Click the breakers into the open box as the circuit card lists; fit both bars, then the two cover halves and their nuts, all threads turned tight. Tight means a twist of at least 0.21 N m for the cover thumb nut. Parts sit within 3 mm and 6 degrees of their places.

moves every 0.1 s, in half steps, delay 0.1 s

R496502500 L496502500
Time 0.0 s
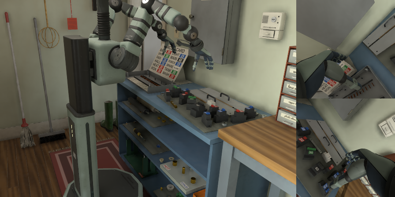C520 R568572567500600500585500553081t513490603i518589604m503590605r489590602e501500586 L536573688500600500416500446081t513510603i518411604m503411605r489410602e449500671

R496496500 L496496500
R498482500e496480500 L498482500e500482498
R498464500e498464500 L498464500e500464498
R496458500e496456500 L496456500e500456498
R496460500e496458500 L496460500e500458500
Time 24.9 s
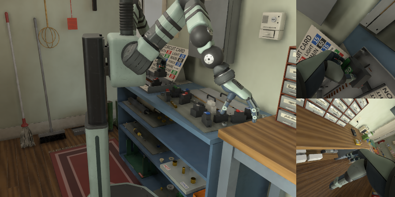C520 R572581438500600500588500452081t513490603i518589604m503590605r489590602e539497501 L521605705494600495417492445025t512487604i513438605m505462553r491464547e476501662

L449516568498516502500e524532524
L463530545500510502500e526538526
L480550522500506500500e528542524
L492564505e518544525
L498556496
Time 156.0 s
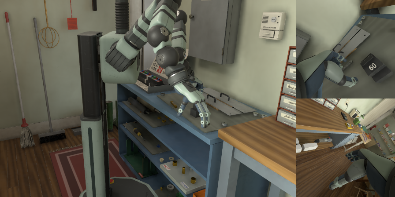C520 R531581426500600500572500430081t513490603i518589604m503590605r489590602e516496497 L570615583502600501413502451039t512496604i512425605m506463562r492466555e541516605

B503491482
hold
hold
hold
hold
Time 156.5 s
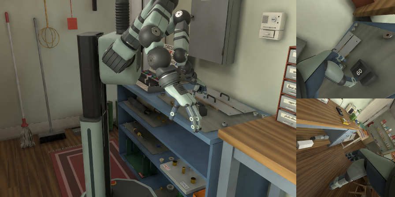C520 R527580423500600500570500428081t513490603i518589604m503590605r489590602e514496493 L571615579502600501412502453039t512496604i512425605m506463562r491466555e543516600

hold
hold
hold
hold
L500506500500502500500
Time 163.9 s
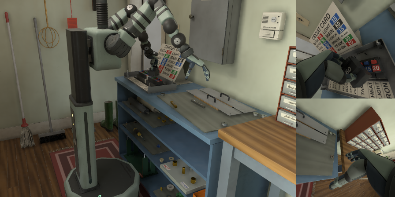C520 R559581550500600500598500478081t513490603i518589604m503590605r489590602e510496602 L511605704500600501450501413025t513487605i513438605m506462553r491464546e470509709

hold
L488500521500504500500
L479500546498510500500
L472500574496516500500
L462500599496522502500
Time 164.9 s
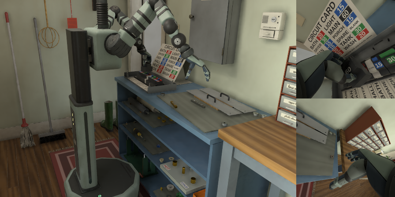C520 R559581550500600500598500478081t513490603i518589604m503590605r489590602e510496602 L496605745496600496425495434025t513487605i513438605m506462553r491464546e428515749

L453502618498528504500
L454504610498528504500
L459506597498524504500
L470518575500518504500
L480534550500514504500
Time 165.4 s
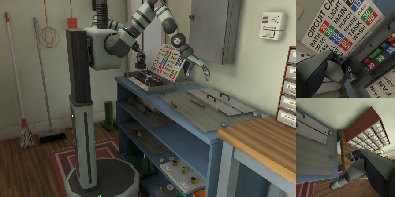C520 R559580551500600500598500478081t513490603i518589604m503590605r489590602e510496602 L485606772493600495413491452025t513487605i513438605m506462553r491464546e406526756

L490552523
L496564504e513524509
L498554498
L498538498t503459483
L500518498
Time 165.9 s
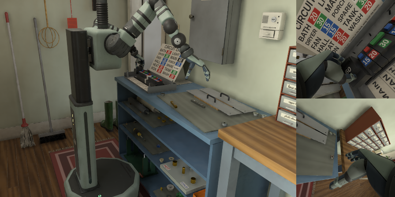C520 R559581551500600500598500478081t513490603i518589604m503590605r489590602e510496602 L483621777491599495411490457025t513487604i513438605m506462553r491464546e407533759

hold
hold
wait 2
L500500496
hold
L500498496
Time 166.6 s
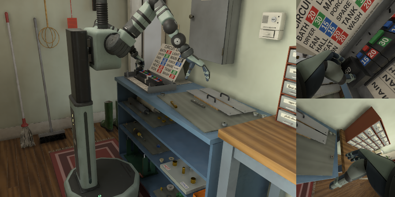C520 R559581551500600500598500478081t513490603i518589604m503590605r489590602e510496602 L483622777491599495411490457025t512487604i513438605m506462553r491464546e407534759

hold
hold
hold
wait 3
L503506492500500498500
L505512488498498498500
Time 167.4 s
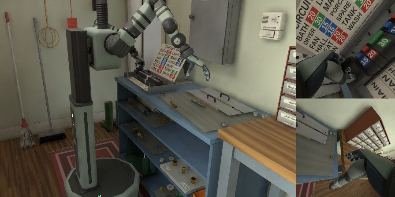C520 R559581550500600500598500478081t513490603i518589604m503590605r489590602e510496602 L483622776491599496410490457025t511487604i513438605m506462553r491464546e408534759

L503514490
L502516494500500498500
L504512500
L506508502t506459484
L502506500504500494500
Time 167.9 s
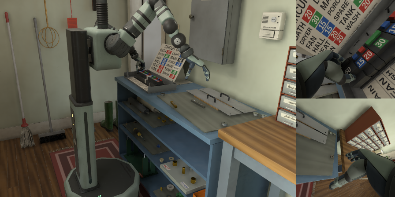C520 R559581551500600500598500478081t513490603i518589604m503590605r489590602e510496602 L485625775492600495411491456025t511487604i513438605m506462553r491464546e410535759

L494508496507500487500
L492514497507500485500
L492520497505500490500
L494520496504500494500
L496524498
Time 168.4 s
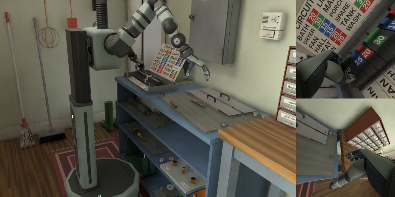C520 R559580550500600500598500478081t513490603i518589604m503590605r489590602e511496602 L484627775501600499410501456025t512488604i513438605m506462553r491464546e405539759

L496526498
L496528498
hold
hold
L496520498498500502500t504466491i505530489
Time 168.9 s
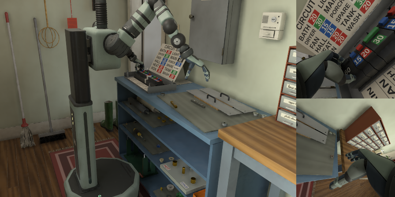C520 R559581550500600500598500478081t513490603i518589604m503590605r489590602e511496602 L484628775503600500410503456025t511488604i513439605m506462553r491464546e405539760

L496512498t501488499i501511498
L496508498t501500500i501500500
L494506498t501500500i501499500
L494502498t501500500i501499500
L496494498i500499500
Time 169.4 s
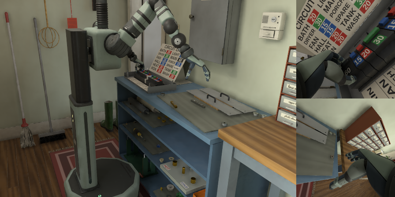C520 R560581550500600500598500478081t513490603i518589604m503590605r489590602e511496602 L484628775502600499410501456029t511491604i512437605m506462553r491464546e404539759

L496478498t500502499i500498500
L498462498t500506499i500493500m500501502r500501503
L498456498t501506500i500488500m500501506r500501504
L500456498m500502506r500501504
L500464498t501501501i500495501m500501506r500501505
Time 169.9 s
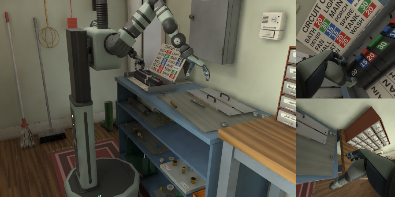C520 R559580550500600500598500478081t513490603i518589604m503590605r489590602e510496602 L484618775502600499410502456039t512497604i512426605m506464558r492465550e399537758

L498472498i500500501m500500504r500501504
L498484498i500502500r500501504
Lt500499500
hold
Lm499500501r500500501
hold
Lt500501500i501497500m499500504
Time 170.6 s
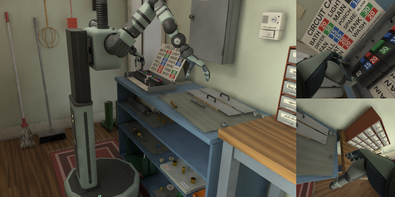C520 R559581550500600500598500478081t513490603i518589604m503590605r489590602e511496602 L484614775502600499410501456038t512496604i512426605m505464562r492466555e398536758

Lt500506500i503492500m499496519
Lt500511500i505488500m499476537
Lt500513499i505488499m501454538
Lt501510498i503494499m501455524
Li503497499m501466507
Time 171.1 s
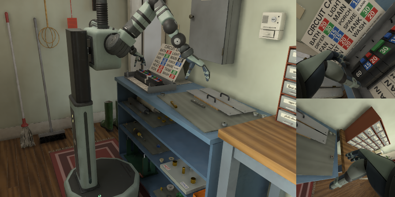C520 R559581550500600500598500478081t513490603i518589604m503590605r489590602e511496602 L484614775502600499410501456071t512507604i517413605m505435603r492466555e398536758

Lm500484500
Lt500501500
hold
Lm500499500
hold
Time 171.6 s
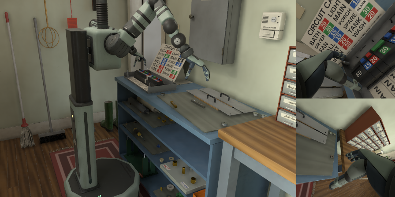C520 R559581550500600500598500478081t513490603i518589604m503590605r489590602e511496602 L484614775502600499410501456081t513511603i520411604m505411605r492466555e398536758

hold
B500499493
B501497481
B501494467
B502492454
B502491444
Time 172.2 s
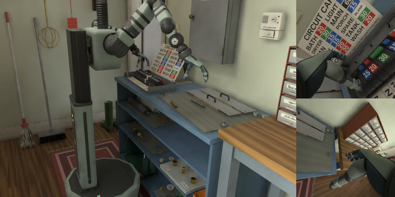C520 R554580540500600499596500471081t513490603i518589604m503590605r489590602e509496592 L495614769502600499407501462081t513511603i520411604m505410605r492466555e411536758

B502489437
B502488430
B503488427
B503488428
B502488430
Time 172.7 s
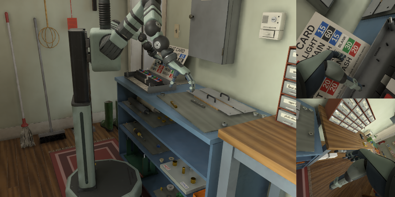C520 R530581503500600500585500448081t513490603i518589604m503590605r489590602e499496565 L531614740501600499401501487081t513511603i520411604m505410605r492466555e448536751

B502489434
B502490442
B502492453
B501494464
B501496478
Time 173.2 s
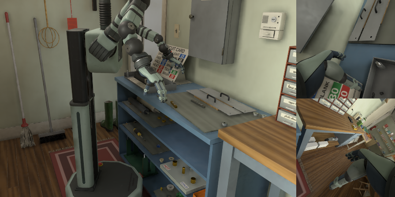C520 R504581479500600500572500431081t513490603i518589604m503590605r489590602e489496549 L554614710501600499400501508081t513511603i520411604m505410605r492466555e472536741

hold
hold
hold
hold
hold
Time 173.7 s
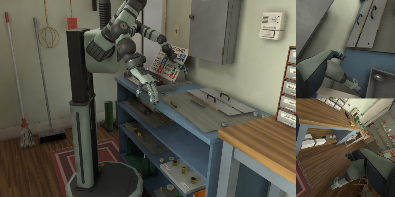C520 R499581476500600500570500428081t513490603i518589604m503590605r489590602e486496545 L558614705501600498401501512081t513511603i520411604m505410605r492466555e477536738

hold
L494504478500498500500t500498500i500506501m500502500
L491506457500496500500t500495501i500509501m500505500
L484510429500492498500t500492501i500512501m500509500
L481512405500490498500t500490501i500511500m500510500
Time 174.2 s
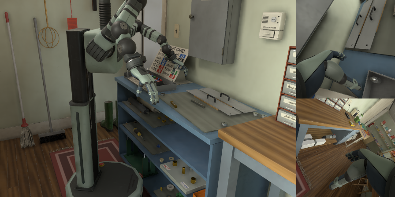C520 R499580476500600500570500428081t513490603i518589604m503590605r489590602e486496545 L557615699501600498400501509079t513507604i520418605m505413605r492466555e482533735

L477514389502490498500t500489500i500511500m500511500
L477516379502488498500t500489500i500511500m500511500e597456412
L476518377500486498500t500489500m500512500
L474518378498488498500t500489500i500505500m500512500
L474518376500488498500t500495500i500504500m500505500
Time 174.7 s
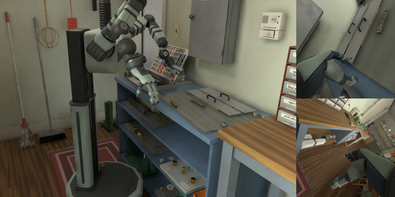C520 R499581476500600500570500428081t513490603i518589604m503590605r489590602e486496545 L551619667503600500400503498047t513492604i520434605m505430605r492466555e508523708

L474518378500486500500t500496500m500505500
L474520378500486500500t500497500e547504330
L475520380500486498500t500496500i500502500e526516342
L475522384500486498500t501484497i499508499m500508498r500500498e506520351
L476524392500488500500t500499500i500501500m501500500r500500501e494526372
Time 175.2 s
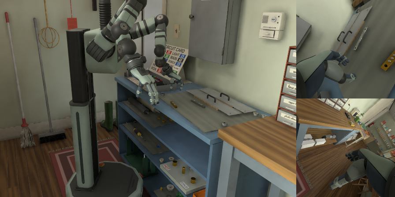C520 R499581475500600500570500428081t513490603i518589604m503590605r489590602e486496545 L545624634504600502401504486035t513484604i520437605m505437605r492466555e520526661

L479526409500490500500i500499500r500500501e488530401
L482526429500492498500r500500501e486528423
L490526455500494498500m500499500
L494524474
L497514492
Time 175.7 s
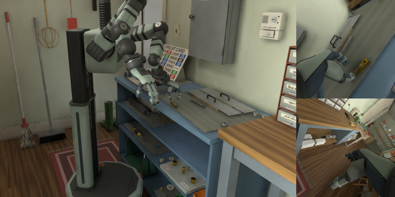C520 R499581475500600500570500428081t513490603i518589604m503590605r489590602e486496546 L541630613505600503403505477034t513484604i520438605m506437605r492466556e518535642

L498506500
L498502502
hold
hold
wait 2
L498502504
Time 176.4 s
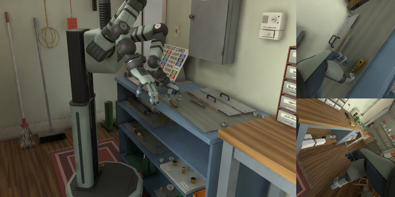C520 R499581475500600500570500428081t513490603i518589604m503590605r489590602e486496546 L541631612505600502403506478034t513484604i520438605m506438605r492466556e517535641

hold
hold
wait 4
L500516504t500496500i500503500m500503500
L502530504500498502500t500494500i500504500m500505500
L500532504i500504500
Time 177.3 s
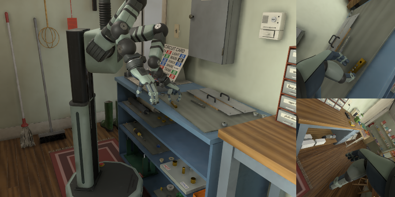C520 R499581475500600500570500428081t513490603i518589604m503590605r489590602e486496546 L541634613505600502403505478031t513483605i520439605m506439605r492466556e518538641

L498526504t500495500i500504500m500505500
L498516502t500496500i500504500m500505500
Lt500496500i500504500m500505500
Lt500496500i500504500m500505500
Lt500496500i500504500m500505500
